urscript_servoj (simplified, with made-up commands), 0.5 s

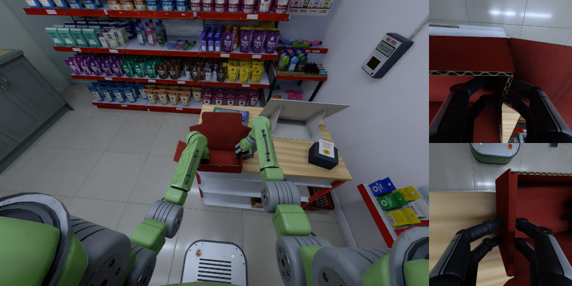R joints -4 13 46 39 54 -120 -45, 588 -110 910, 0 22 -98, -2 98 22, 3, tips 19 -3 142, 18 16 143, -18 16 143, -18 -4 142. L joints -11 -3 41 64 29 -104 -46, 576 117 880, 29 1 -96, -2 100 0, 0, tips 18 2 143, 18 -13 143, -18 -7 141, -18 8 141. Torso joints 782. Base. Head 5 52. Camera 109 6 1622, 62 5 -79, 8 -100 0
right: servoj([-0.0649, 0.2281, 0.8009, 0.6842, 0.9358, -2.0983, -0.7800])
right: rq_move(248)
right: set_thumb([0.019, -0.003, 0.142])
right: set_index([0.018, 0.016, 0.143])
right: set_middle([-0.018, 0.016, 0.143])
right: set_ring([-0.018, -0.004, 0.142])
left: servoj([-0.1920, -0.0504, 0.7225, 1.1171, 0.5094, -1.8169, -0.7967])
left: rq_move(255)
left: set_thumb([0.018, 0.002, 0.143])
left: set_index([0.018, -0.013, 0.143])
left: set_middle([-0.018, -0.007, 0.141])
left: set_ring([-0.018, 0.008, 0.141])
set_torso([0.782])
set_base([0.000, 0.000, 0.0000])
set_head([0.0786, 0.9012])

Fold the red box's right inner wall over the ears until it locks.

right: servoj([-0.1634, 0.2792, 0.7288, 0.6679, 0.7052, -2.0589, -0.7342])
right: rq_move(255)
right: set_thumb([0.019, 0.009, 0.135])
right: set_index([0.018, -0.009, 0.131])
right: set_middle([-0.018, -0.009, 0.130])
right: set_ring([-0.018, 0.017, 0.130])
left: servoj([-0.1921, -0.0375, 0.7127, 1.1049, 0.5038, -1.8068, -0.8008])
left: set_thumb([0.018, -0.003, 0.140])
left: set_index([0.018, -0.007, 0.141])
left: set_middle([-0.018, -0.003, 0.139])
left: set_ring([-0.018, 0.002, 0.139])
set_base([0.000, 0.000, 0.0001])
